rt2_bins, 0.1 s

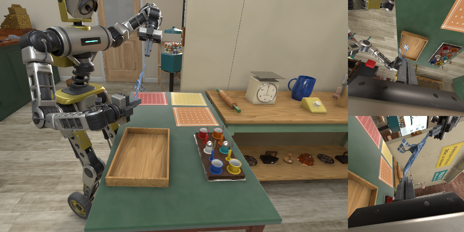R 452 -103 221, 8 100 -1, 4 0 100, 2. L 359 114 376, 16 -55 -82, 90 42 -11, 2. Base. Camera 909 -700 543, -38 80 -46, 89 45 4

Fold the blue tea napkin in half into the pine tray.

0 129 127 127 128 128 128 255 127 129 129 128 128 128 255 128 128 128
